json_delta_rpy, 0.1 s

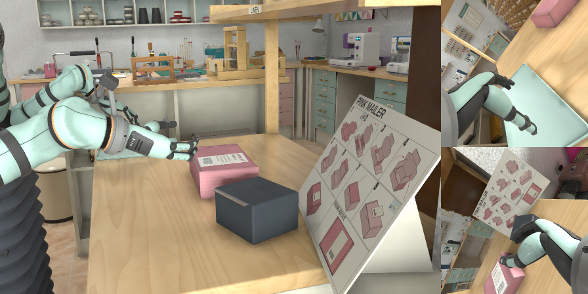R 519 -250 969, 64 77 -1, 64 -54 -55, 39, tips 13 14 105, 17 66 105, 3 65 105. L 375 341 859, 7 6 -100, -100 -5 -7, 81, tips 13 10 103, 18 -89 104, 3 -90 105. Base. Camera 458 -1001 1142, 17 95 -26, 98 -18 -3

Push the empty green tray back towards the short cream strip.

{"left": {"position": {"x": -7.4, "y": 17.3, "z": -3.4}, "rotation": {"roll": -0.7, "pitch": 0.4, "yaw": 4.0}}}
